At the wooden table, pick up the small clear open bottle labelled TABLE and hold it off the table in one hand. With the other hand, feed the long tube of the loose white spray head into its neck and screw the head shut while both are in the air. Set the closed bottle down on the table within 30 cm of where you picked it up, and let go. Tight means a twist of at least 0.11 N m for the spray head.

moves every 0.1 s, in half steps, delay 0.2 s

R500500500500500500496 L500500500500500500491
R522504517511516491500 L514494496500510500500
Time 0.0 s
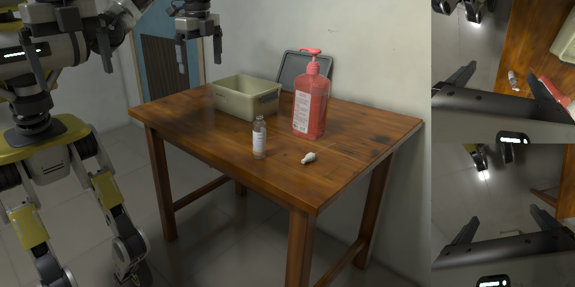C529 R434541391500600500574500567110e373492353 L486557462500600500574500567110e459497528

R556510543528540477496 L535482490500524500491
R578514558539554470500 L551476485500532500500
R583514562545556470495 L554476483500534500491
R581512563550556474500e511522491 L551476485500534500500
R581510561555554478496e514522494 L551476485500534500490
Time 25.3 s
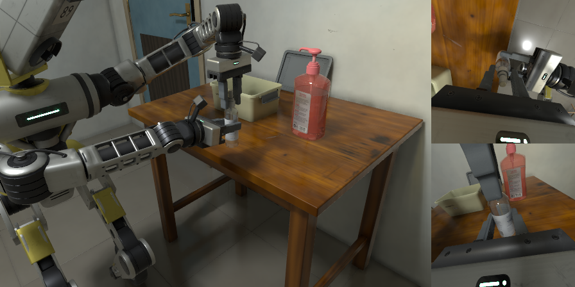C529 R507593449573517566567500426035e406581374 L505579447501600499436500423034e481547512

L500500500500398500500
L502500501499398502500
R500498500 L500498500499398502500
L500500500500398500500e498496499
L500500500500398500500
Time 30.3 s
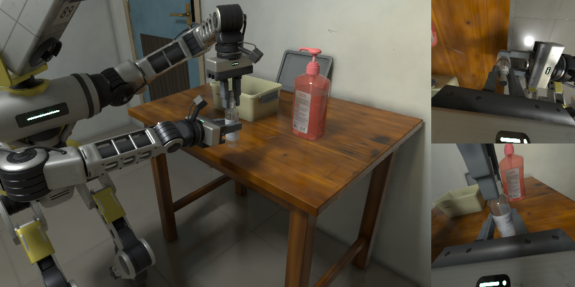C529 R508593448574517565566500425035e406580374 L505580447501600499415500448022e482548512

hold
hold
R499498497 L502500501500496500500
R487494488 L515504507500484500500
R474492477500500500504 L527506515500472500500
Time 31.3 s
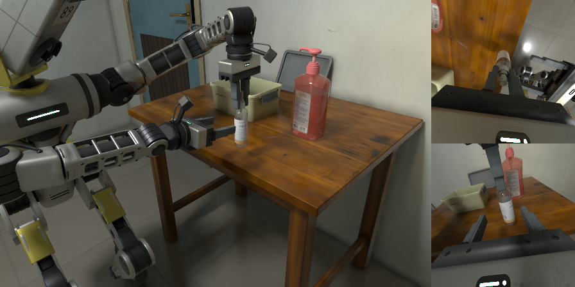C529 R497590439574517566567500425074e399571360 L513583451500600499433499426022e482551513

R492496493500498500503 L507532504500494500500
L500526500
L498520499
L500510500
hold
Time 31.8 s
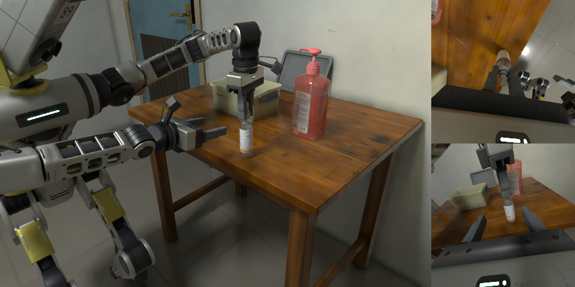C529 R493588436573517566567500426077e396569357 L515591452500600499439499421022e482554515

L500502500
hold
L500502500500500500528
hold
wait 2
L500494500
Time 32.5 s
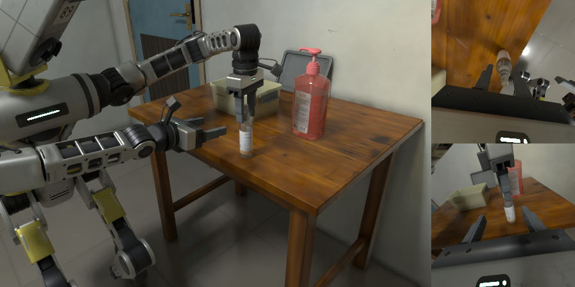C529 R493588436573517566567500426077e396569357 L515592452500600499439499421050e482554515

L500470500
L500442500500500500504
L496430501e500474485
L491430501500500500506
L482436505
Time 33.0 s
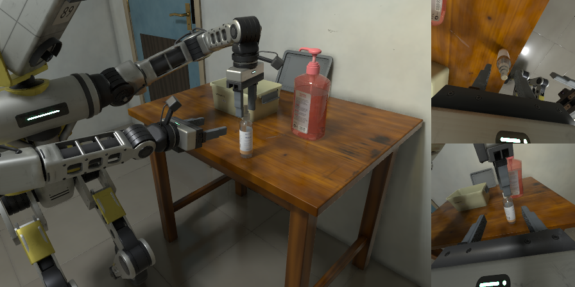C529 R493588436573517566567500426077e396569357 L515581452500600499439499421054e482550513

L475440507
L484464505
hold
L500500500
hold
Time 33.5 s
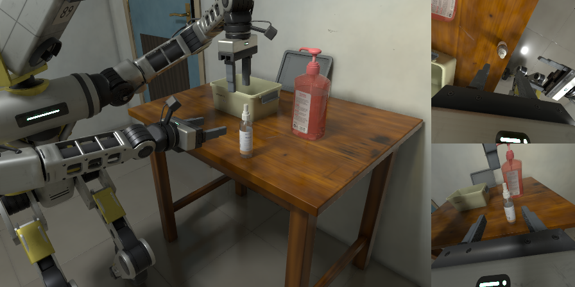C529 R493588436573517566567500426077e396569357 L511569454500600499439499421056e481546512

hold
hold
hold
hold
hold
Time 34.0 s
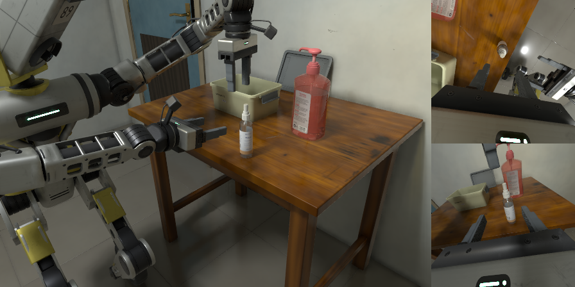C529 R493588436573517566567500426077e396569357 L511569454500600499439499421056e481546512

hold
hold
hold
hold
hold
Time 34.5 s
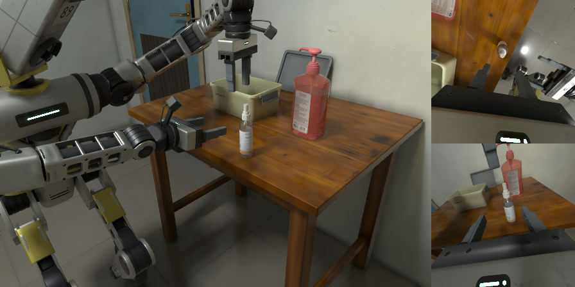C529 R493588436573517566567500426077e396569357 L511569454500600499439499421056e481546512

done
